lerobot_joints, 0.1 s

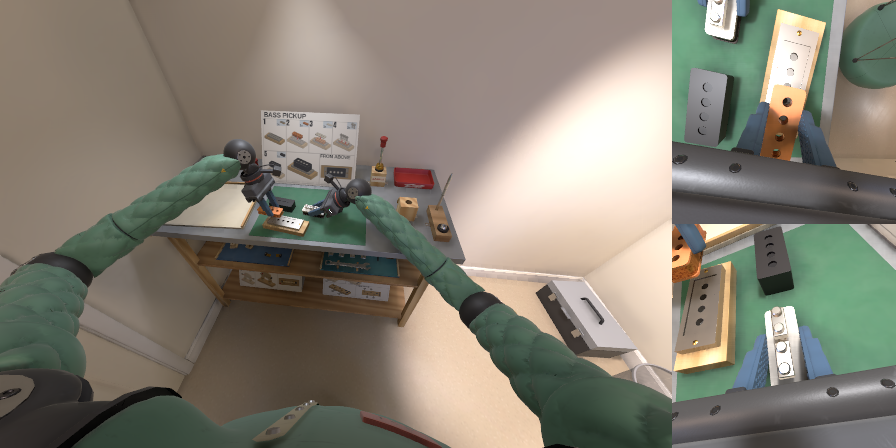R joints 40 15 -48 95 -113 62 -31, 781 169 20, 13 80 -59, 99 -17 -1, 33. L joints 44 53 -43 110 -98 95 -54, 707 300 77, -5 -29 -96, -99 17 0, 33. Torso joints 726. Base. Camera 144 13 605, 70 8 -71, 11 -99 0
{"right_j1.pos": 40.1, "right_j2.pos": 15.4, "right_j3.pos": -48.0, "right_j4.pos": 95.1, "right_j5.pos": -113.2, "right_j6.pos": 62.3, "right_j7.pos": -30.7, "right_grip.pos": 30, "left_j1.pos": 44.2, "left_j2.pos": 53.5, "left_j3.pos": -42.8, "left_j4.pos": 110.2, "left_j5.pos": -98.0, "left_j6.pos": 95.1, "left_j7.pos": -54.2, "left_grip.pos": 30, "t1.pos": 725.8, "forward.pos": 0.0, "left.pos": 0.0, "turn_left.pos": 0.0}

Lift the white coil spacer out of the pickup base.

{"right_j1.pos": 40.0, "right_j2.pos": 15.4, "right_j3.pos": -48.0, "right_j4.pos": 95.1, "right_j5.pos": -113.2, "right_j6.pos": 62.2, "right_j7.pos": -30.8, "right_grip.pos": 0, "left_j1.pos": 44.1, "left_j2.pos": 53.4, "left_j3.pos": -42.8, "left_j4.pos": 110.4, "left_j5.pos": -98.0, "left_j6.pos": 95.1, "left_j7.pos": -54.0, "left_grip.pos": 0, "t1.pos": 725.7, "forward.pos": 0.0, "left.pos": 0.0, "turn_left.pos": 0.0}
